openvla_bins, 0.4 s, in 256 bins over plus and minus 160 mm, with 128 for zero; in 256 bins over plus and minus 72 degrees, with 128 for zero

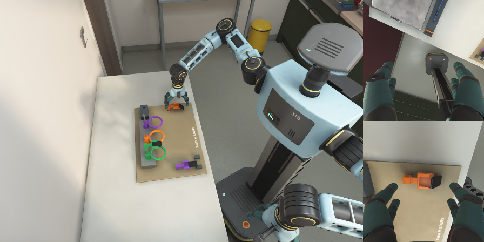R -28 -100 1344, -5 62 78, 98 -13 17, 100, tips 19 -58 131, 19 59 132, -19 59 132, -19 -59 132. L 245 308 664, 0 62 78, -52 -67 53, 112, tips 19 66 131, 19 -66 131, -19 -66 131, -19 66 131. Base. Camera 1066, 0 -62 -78

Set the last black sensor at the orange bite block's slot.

139 130 140 138 93 90 157 128 138 123 128 118 125 128 119 126 128 138 125 128 128 128 128 128 128 255 128 128 128 128 128 128 128 128 128 128 128 128 128 128 128
